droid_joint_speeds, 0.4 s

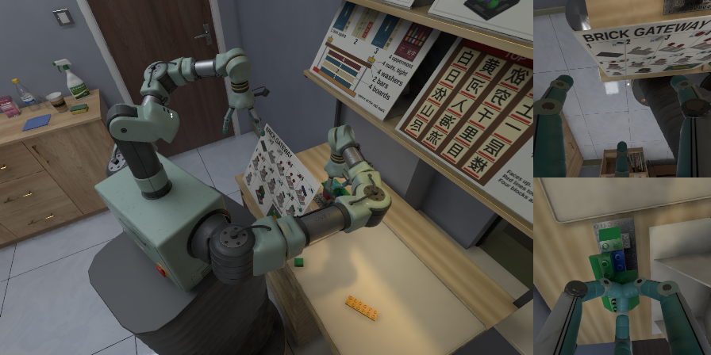R joints 80 28 -81 79 -136 112 76, 578 -166 131, 1 1 -100, -46 89 0, 0, tips 0 -5 132, 5 4 132, -6 4 132. L joints 112 37 -93 99 -112 120 -68, 482 182 336, 0 0 -100, 0 -100 0, 142, tips 0 82 147, 71 -41 147, -71 -41 147. Torso joints 369. Base. Camera -127 -508 944, 51 51 -70, 65 -76 -8

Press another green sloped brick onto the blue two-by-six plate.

[0.07, 0.04, -0.01, 0.07, 0.03, 0.06, -0.04, 1.00, 0.000, -0.052, 0.034, 0.054, 0.031, 0.052, -0.053, 0.031, 0.053, 0.00, 0.00, 0.00, 0.01, 0.00, 0.00, 0.00, 0.00, 0.000, 0.000, 0.000, 0.000, 0.000, 0.000, 0.000, 0.000, 0.000, 0.000, 0.000, 0.000, 0.000]
